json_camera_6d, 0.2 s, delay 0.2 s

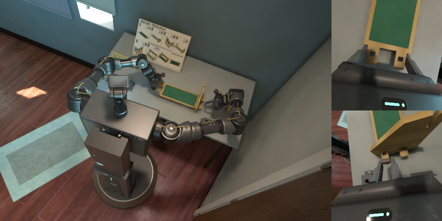R 294 -45 1728, -64 15 75, 35 -82 46, 22. L -38 -161 1825, 42 57 71, -34 82 -46, 97. Base. Camera 1569, 10 -46 -88
{"right": {"position": [0.294, -0.045, 1.728], "rotation": [-0.684, -0.559, -0.469, 0.348, -0.815, 0.463], "gripper": 0.022}, "left": {"position": [-0.038, -0.161, 1.825], "rotation": [0.843, 0.048, -0.535, -0.340, 0.820, -0.461], "gripper": 0.097}, "base": [0.000, 0.000, 0.000]}

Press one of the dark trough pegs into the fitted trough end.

{"right": {"position": [0.286, -0.103, 1.758], "rotation": [-0.680, -0.556, -0.478, 0.344, -0.818, 0.461], "gripper": 0.000}, "left": {"position": [-0.037, -0.161, 1.824], "rotation": [0.843, 0.048, -0.535, -0.339, 0.820, -0.461], "gripper": 0.087}, "base": [0.000, 0.000, -0.001]}
